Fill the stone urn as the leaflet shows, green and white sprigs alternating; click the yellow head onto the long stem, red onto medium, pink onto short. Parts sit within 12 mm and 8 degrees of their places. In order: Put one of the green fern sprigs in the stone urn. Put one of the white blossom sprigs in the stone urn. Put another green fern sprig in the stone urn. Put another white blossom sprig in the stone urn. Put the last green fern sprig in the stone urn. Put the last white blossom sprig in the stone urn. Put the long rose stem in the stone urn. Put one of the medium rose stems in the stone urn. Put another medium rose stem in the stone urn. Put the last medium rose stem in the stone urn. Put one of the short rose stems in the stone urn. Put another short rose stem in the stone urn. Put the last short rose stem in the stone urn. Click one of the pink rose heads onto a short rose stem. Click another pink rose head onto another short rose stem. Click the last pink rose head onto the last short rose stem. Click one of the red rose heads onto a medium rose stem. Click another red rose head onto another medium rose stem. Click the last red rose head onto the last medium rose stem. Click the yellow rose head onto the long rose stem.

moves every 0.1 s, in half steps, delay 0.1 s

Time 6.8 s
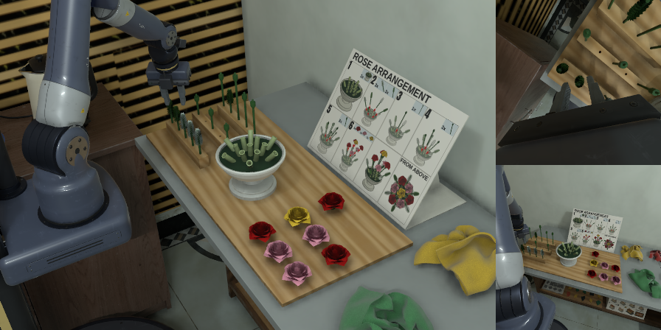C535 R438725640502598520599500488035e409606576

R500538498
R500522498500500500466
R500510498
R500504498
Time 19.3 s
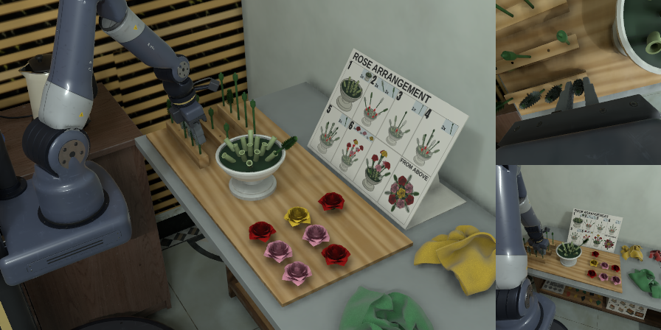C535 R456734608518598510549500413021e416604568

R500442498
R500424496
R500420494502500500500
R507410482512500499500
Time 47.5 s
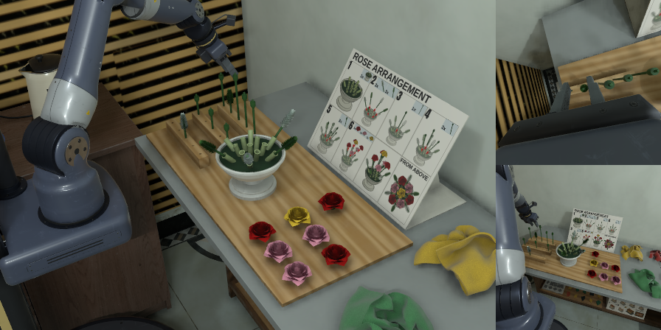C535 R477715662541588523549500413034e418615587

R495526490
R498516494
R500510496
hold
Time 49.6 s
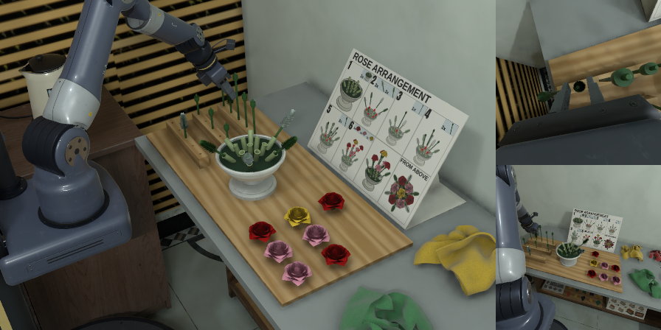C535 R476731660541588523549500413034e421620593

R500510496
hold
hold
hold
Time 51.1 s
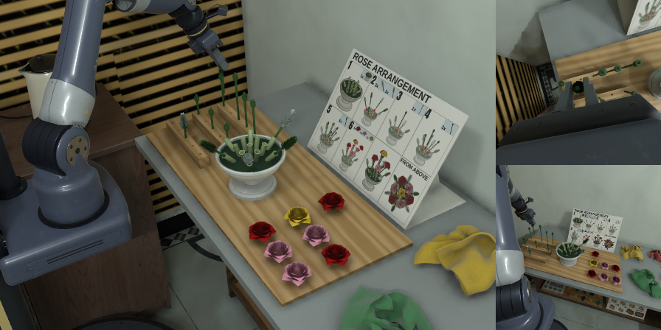C535 R472705658540591513549490413021e414612585

R493472405462500499500
R515492399460500499500
R541504401460502501500
R561506402462502501500
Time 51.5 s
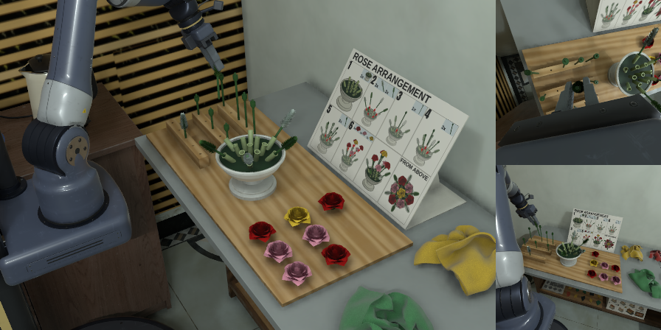C535 R471699641541591491549469418021e411608580

R575508413464500499500
R578508422468500500500
R567510437476500498500
R546514453486500499500
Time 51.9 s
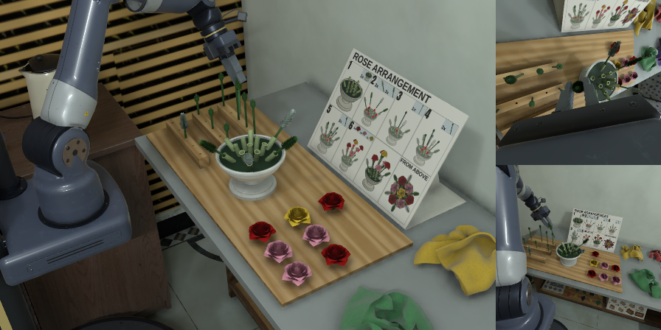C535 R486701623540585467549450429021e419611580

R524516468492500499500
R510516477
R501512484
R499508490
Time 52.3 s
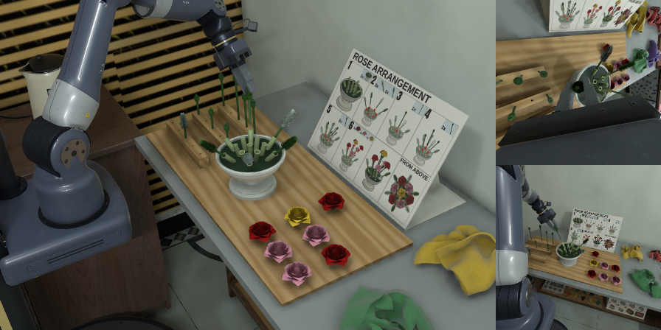C535 R492705615540583461549444433021e423613581

R500504494
hold
hold
hold
R499506492
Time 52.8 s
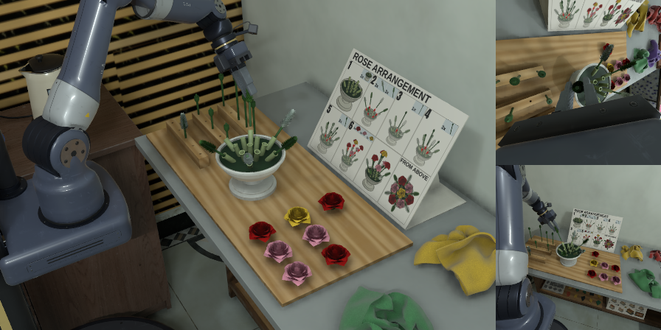C535 R493706614540583461549444433021e423613580

R501512486
R501516482
R499520482
R497522480
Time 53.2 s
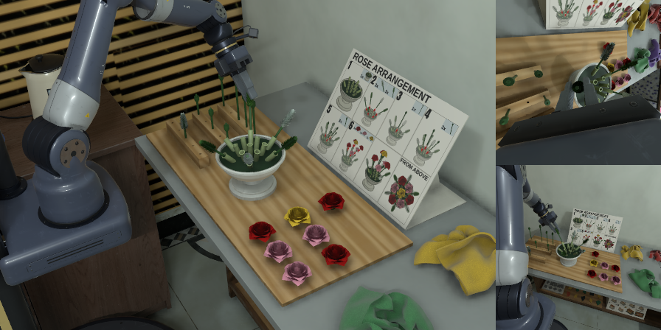C535 R493708612540583461549444433021e424613580

R500522478
R499518482
R501512488
hold
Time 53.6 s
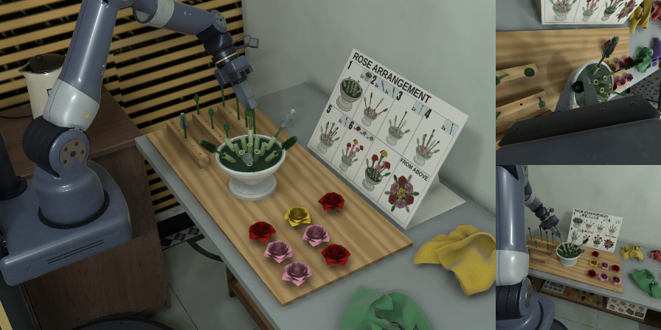C535 R492713608540583461549444433021e425613579

hold
R500500496500500500510
R500500498500500500507
hold
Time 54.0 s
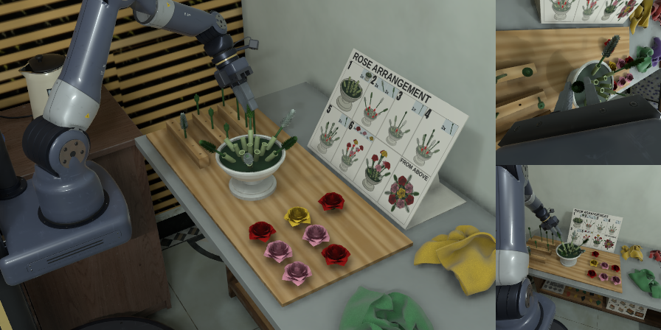C535 R492713608540583461549444433023e425613579

hold
hold
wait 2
R499478516500500500506
R497458534
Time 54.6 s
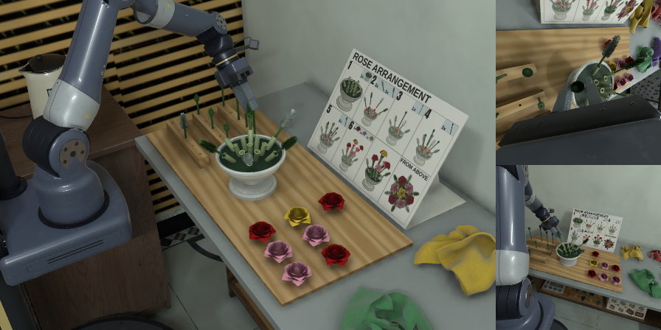C535 R493713608540583461549444433028e425613579

R488450547504500500500
R474454550510500503500
R443476544520502507500
R415502534527504512500
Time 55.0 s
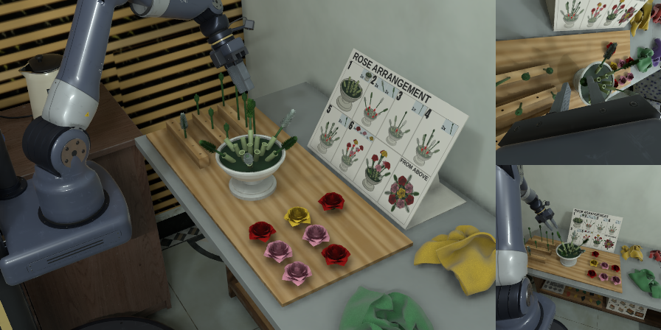C535 R489703619539585465550448430034e422612580

R404518523531506514500
R404526517533506514500
R407530515533504514500
R405532513535504515500
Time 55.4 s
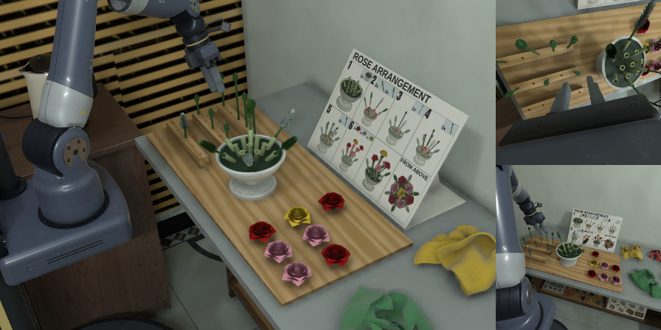C535 R468708624529594484551471419034e413606575

R407532513533504512500
R413532514527504512500
R433532511521504510500
R455530507514502507500
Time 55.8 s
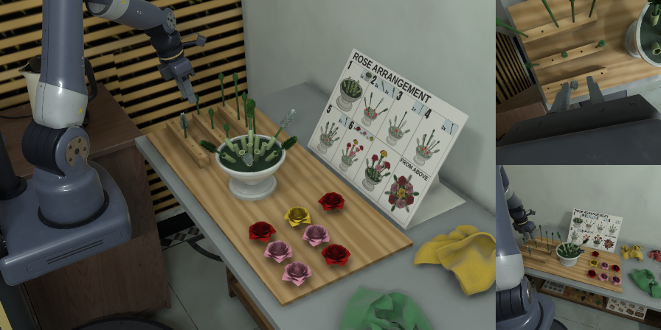C535 R448715628520598505549494413034e406602569

R476524504508500505500
R492522501504500502500
R498516498
R500510496
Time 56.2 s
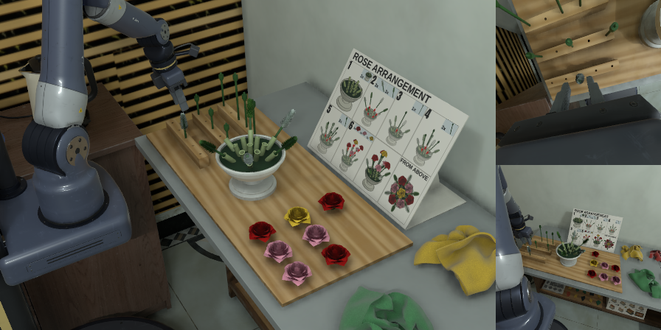C535 R444720629518598510549499413034e406602570

R500504498
hold
hold
hold
R500518498
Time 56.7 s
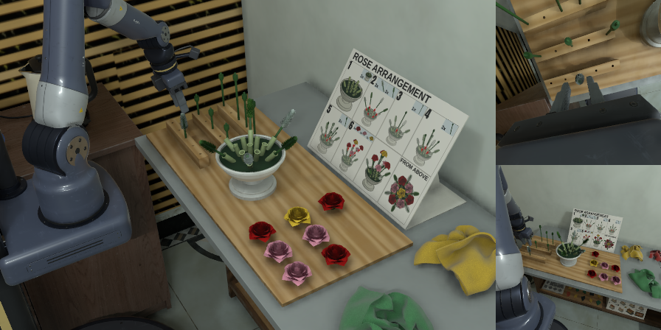C535 R444721629518598510549499413034e406603571

R502538498
R502548498
R500546498
R500536496
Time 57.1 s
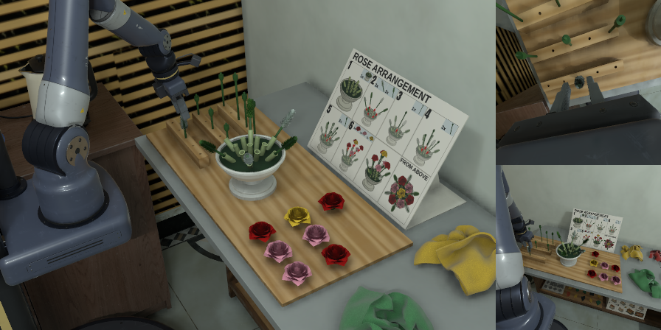C535 R444728629518598510549500413034e409605575

R500522498502500500466
R500510498
hold
R500500498
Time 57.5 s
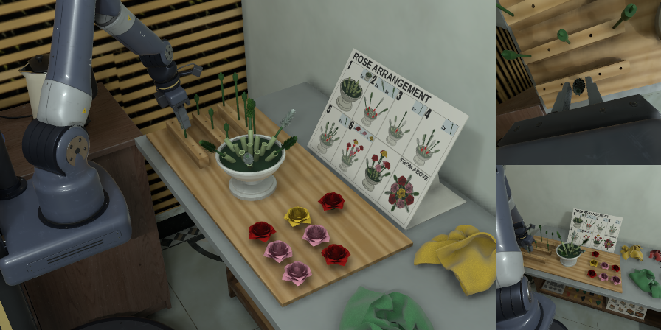C535 R444734628518598510549500413025e411607579

hold
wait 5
R500502500
hold
R500502498500500500500
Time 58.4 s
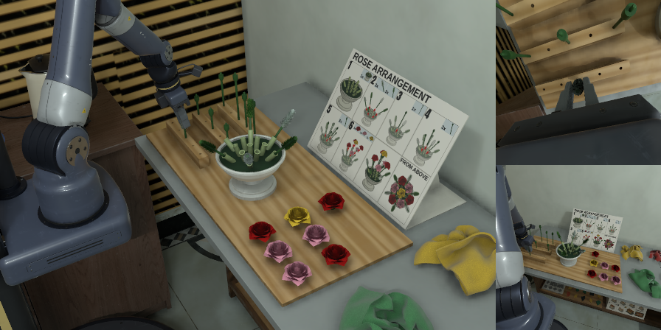C535 R444734629518598510549500413021e411607579

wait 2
R500474498
R500446498
R500428498
R500422496498500498500
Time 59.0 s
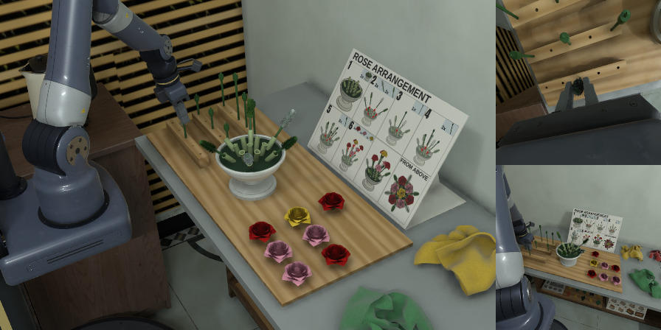C535 R444728629518598510549500413021e409605575

R507420482493500487500
R514424467488500477500
R519444455482502473500
R526464450482502471500
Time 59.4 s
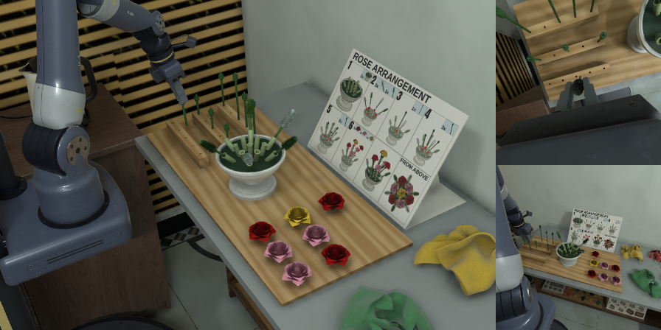C535 R446712625527596505549491413021e402600564

R528476450482500469500
R526480448482500469500
R526484450482500469500
R528484448482500469500
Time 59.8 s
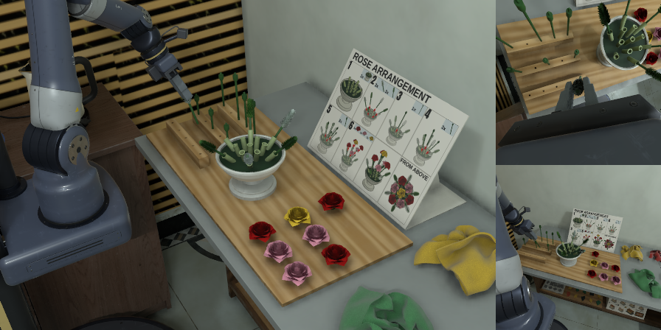C535 R451706616545589494545472415021e398598560

R530484446482500471500
R532488448484500473500
R531496456488502479500
R527504464491502485500
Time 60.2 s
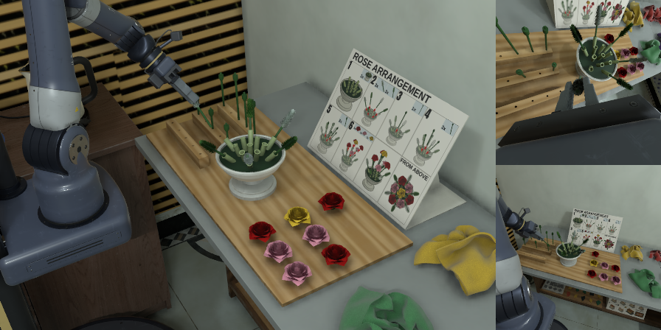C535 R458703603566574483535450421021e398598559

R520510475
R513514487498500498500
R509512493
R506508496
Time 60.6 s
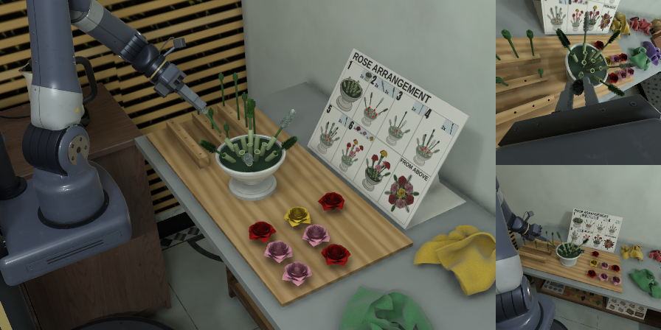C535 R462704598570568479531444423021e400599562

hold
hold
hold
R504504494
R511512489502498502500
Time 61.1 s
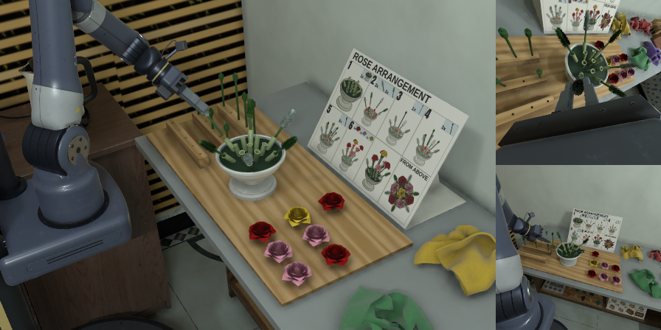C535 R463706598570568479531444423021e400599562

R515518487
R515520489
R515522489
R515522489
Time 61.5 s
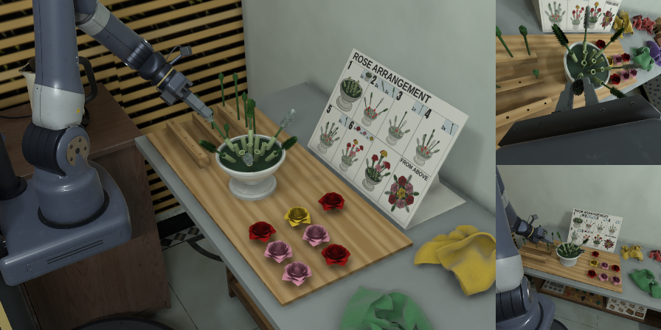C535 R466709596570569480532445423021e402600564

R513520491
R509512493
R504506496
hold
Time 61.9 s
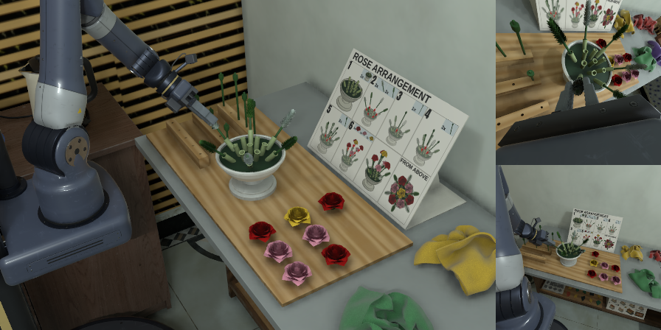C535 R469713594570569480532445423021e405601566

hold
R500500498502500500510
R500500498502500500507
hold
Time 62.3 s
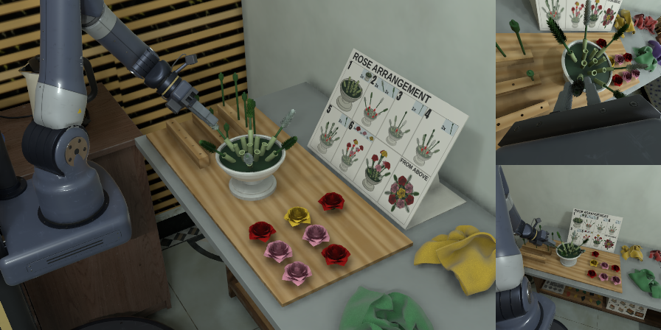C535 R469713594570569480532445423030e405601567

R500498500
hold
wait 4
R483478509500500500506
R466456520
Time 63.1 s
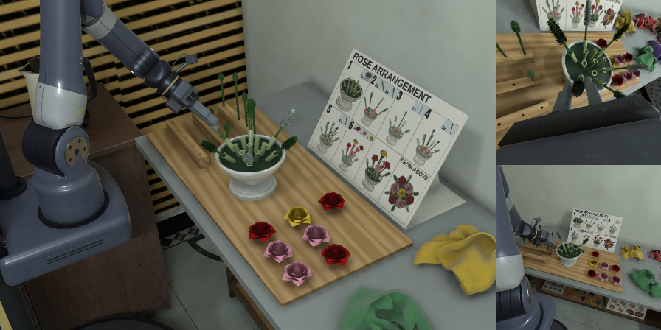C535 R469713594570569480532445423028e405601566

R461444535504500506500
R470448552507502515500
R497462574512500523500
R524480588516500529500
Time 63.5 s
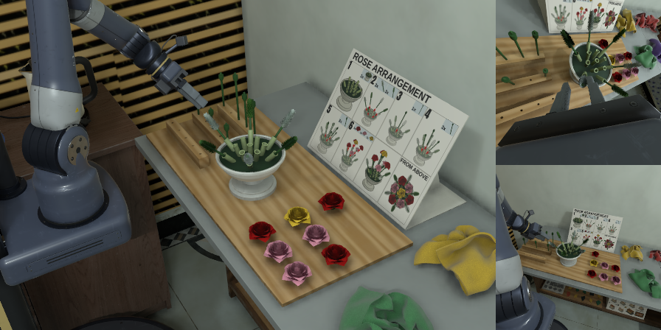C535 R462703602566573482534449421034e399598560

R539490591518500531500
R542494585520500532500
R542496581520500534500
R544496583520500534500
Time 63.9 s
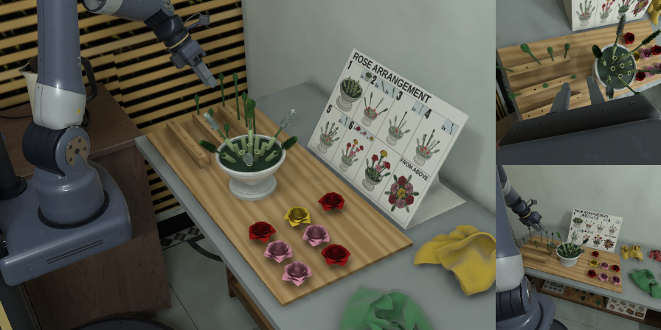C535 R468700622548588492544469416034e405601566

R544496587520498532500
R542496585518498527495
R533502569514500521500
R522508550511500515500
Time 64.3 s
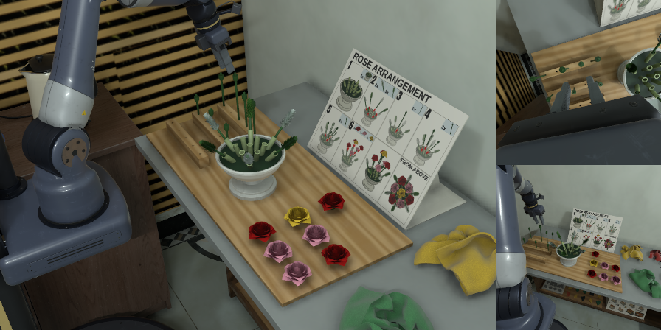C535 R478699642525597505549492413030e417608576

R514512527
R505516510504500502500
R500516502
R498510498
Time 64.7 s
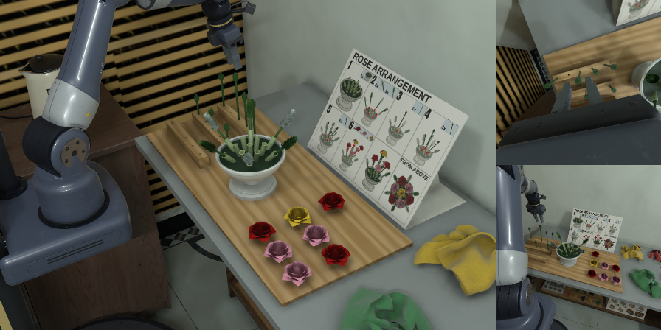C535 R482702649518598510549500413029e422613581

R498504496500500500500
hold
hold
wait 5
R498512498
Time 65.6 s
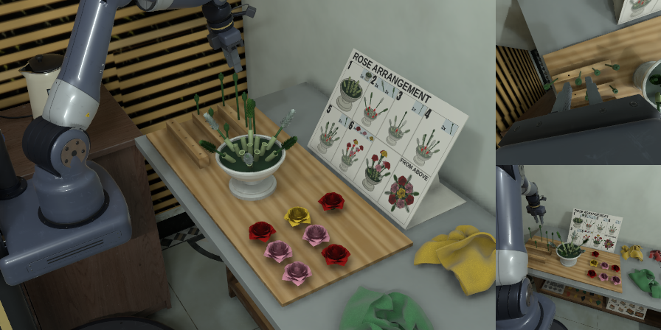C535 R482704649518598510549500413029e423613581

R498528500
R498536500
R500536500
R500526498
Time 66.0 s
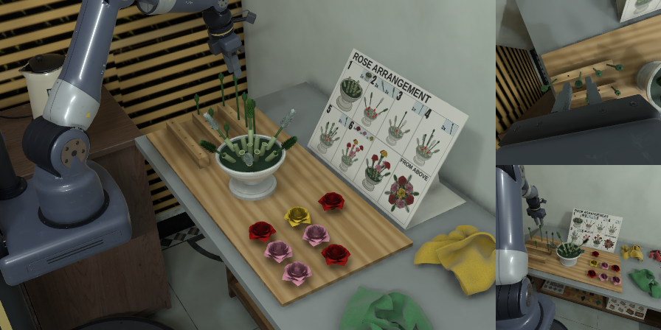C535 R481709650518598510549500413029e424615583

R500518496500500500471
R498508496
R498502498
hold
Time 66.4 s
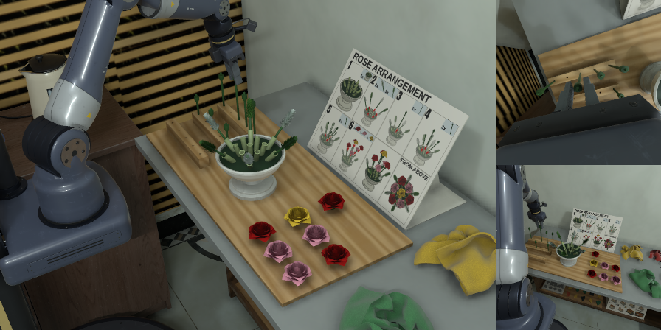C535 R481714649518598510549500413017e425616584

R500498498
hold
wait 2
R498470498
R498438496
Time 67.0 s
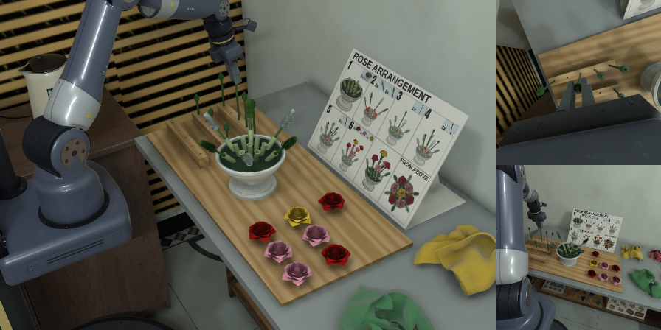C535 R481714650518598510549500413013e425616584

R498420496
R497416490
R487418465
R478424438
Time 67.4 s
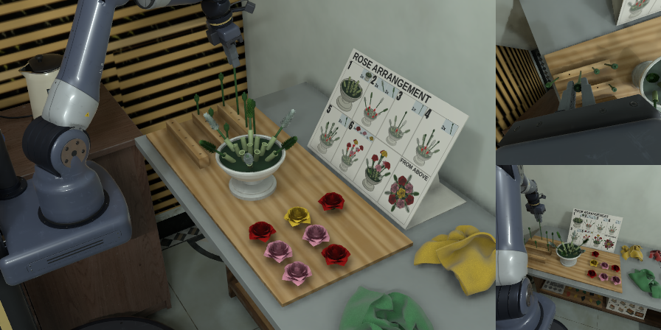C535 R481698649518598510549500413013e421612580

R478438416
R485452403
R494462395
R500468392
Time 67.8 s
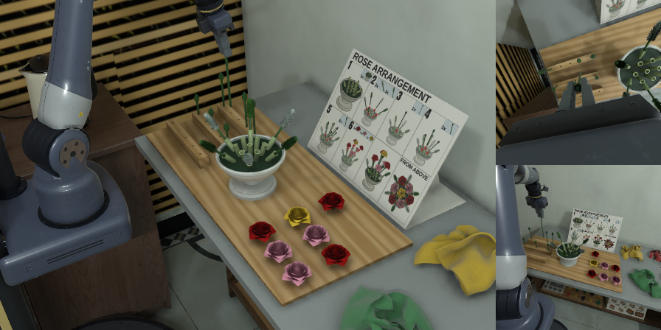C535 R477685633518598511549500413013e413602565

R508474392
R516476393
R524478393
R532480396498500498500
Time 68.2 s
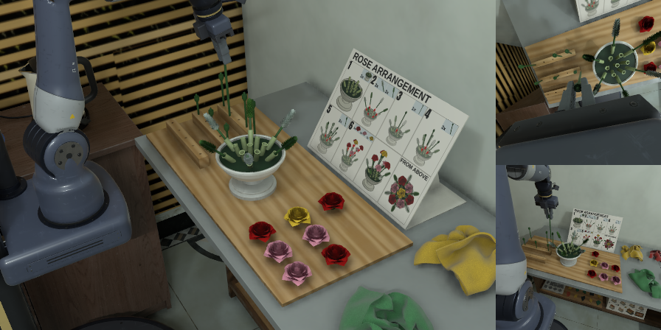C535 R479678609518598511549501413013e405597551

R537484400
R541488409
R537496429
R532504448
